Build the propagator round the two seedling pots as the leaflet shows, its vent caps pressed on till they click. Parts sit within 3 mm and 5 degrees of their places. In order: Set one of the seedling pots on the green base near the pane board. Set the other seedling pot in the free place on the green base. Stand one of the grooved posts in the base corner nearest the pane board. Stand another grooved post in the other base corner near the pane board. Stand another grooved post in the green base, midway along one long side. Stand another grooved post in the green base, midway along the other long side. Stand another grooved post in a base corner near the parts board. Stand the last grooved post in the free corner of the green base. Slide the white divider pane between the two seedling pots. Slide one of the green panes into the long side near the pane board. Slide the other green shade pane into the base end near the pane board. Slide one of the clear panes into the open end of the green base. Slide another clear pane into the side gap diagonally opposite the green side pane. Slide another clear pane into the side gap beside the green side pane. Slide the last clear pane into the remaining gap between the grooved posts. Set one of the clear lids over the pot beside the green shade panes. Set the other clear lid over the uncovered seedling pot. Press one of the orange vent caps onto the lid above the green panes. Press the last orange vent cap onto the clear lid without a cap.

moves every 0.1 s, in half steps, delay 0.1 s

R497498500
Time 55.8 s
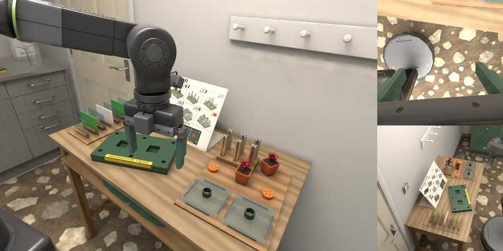C531 R486580342500600500592500460110e400490330

B504499497
B515498491
B529496482
B541493474
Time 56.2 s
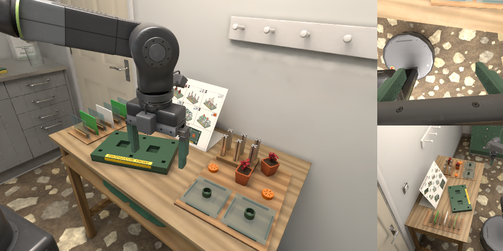C531 R490579344500600500590500457110e404490335

B550491468
B556489464
B558489463
B556490465
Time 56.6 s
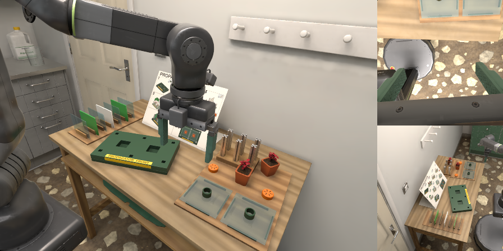C531 R505580350500600500586500449110e416490347

B550491468
B540493474
B528495482
B514498491
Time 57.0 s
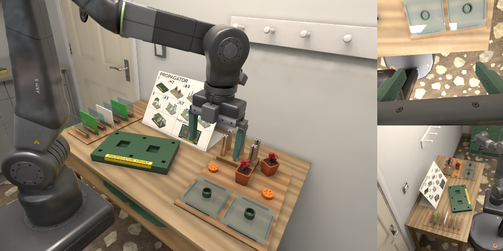C531 R521580356499600500581500442110e432490361

R495498498
hold
hold
hold
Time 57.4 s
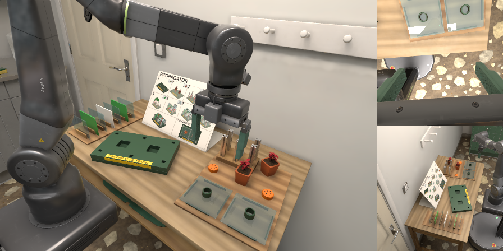C531 R521580355500600500581500441110e434490362

hold
hold
hold
E503499
E522493
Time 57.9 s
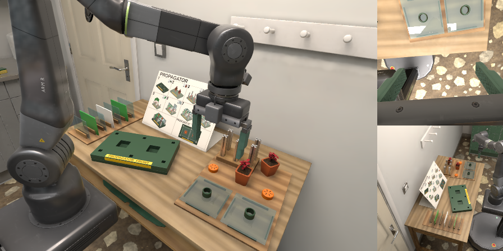C531 R522580355500600500581500441110e435490363

E552483
E582474
E598469
E594470
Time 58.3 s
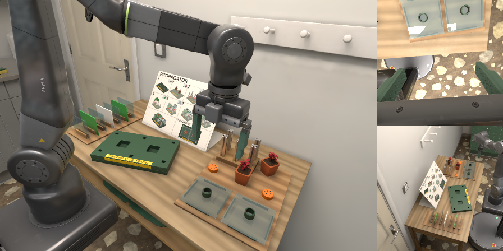C531 R522580355500600500581500441110e435490363

E568478
hold
hold
hold
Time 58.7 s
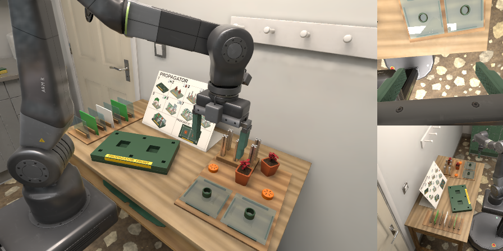C531 R522580356500600500581500441110e435490363

hold
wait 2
R500498503
R509498516
R522498531
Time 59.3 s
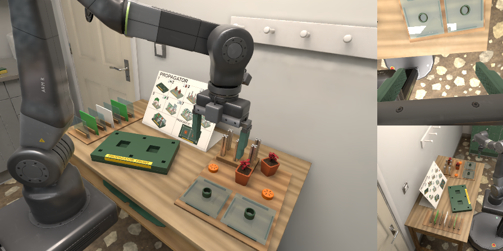C531 R522580356500600500581500441110e435490363

R540498552
R553496570
R563496583
R565496586
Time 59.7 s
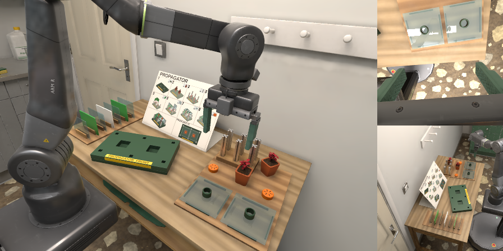C531 R530579366500600500581500441110e442492366

R562496581
R555496572
R540496552
R525496534
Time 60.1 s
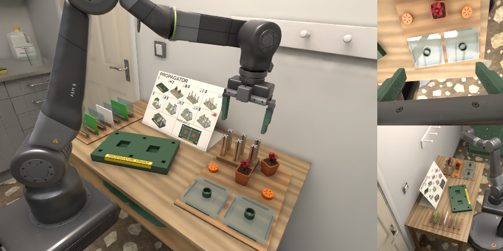C531 R545579384499600500581500441110e455498374

R510498517
hold
hold
hold
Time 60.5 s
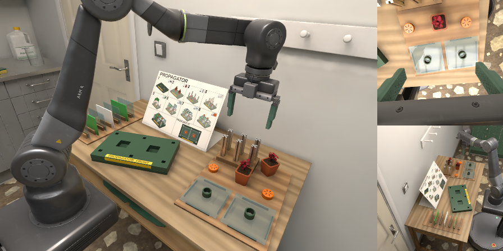C531 R548579389500600500581500441110e459500376

hold
hold
R494496499
R492496499
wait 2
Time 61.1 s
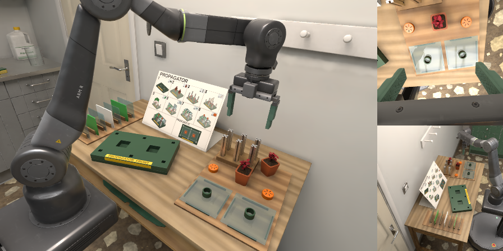C531 R548578388500600500581500441110e458500376

R497498500
hold
R503500508499498498485
R516504525499496498500
R531522542500494500466
R539560551500492500500
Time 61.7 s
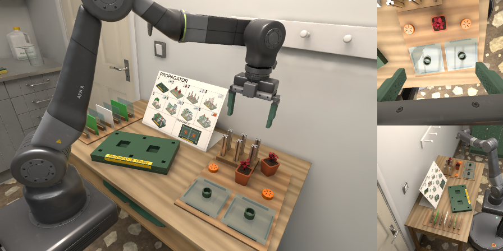C531 R550579391500600499582499442103e460501377

R535594549502492499491
R522616534502494499500
R508624514
R501624504
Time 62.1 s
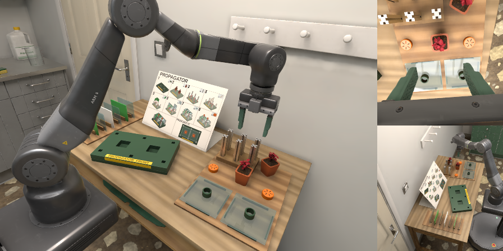C531 R557598400500600500585500447072e471510384

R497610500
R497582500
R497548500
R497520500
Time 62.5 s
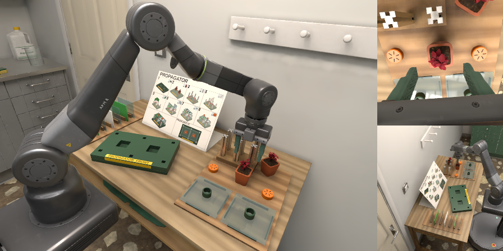C531 R558622401500600500585500447072e479517387

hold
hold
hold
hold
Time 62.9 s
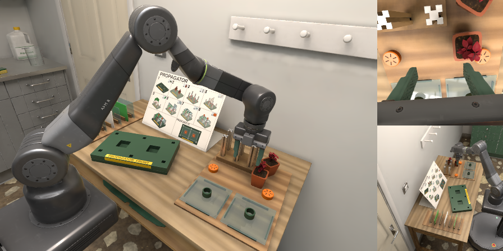C531 R558625401500600500585500447072e480518388

hold
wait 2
R509486499
R524476495500498500500
R545486490500496500500
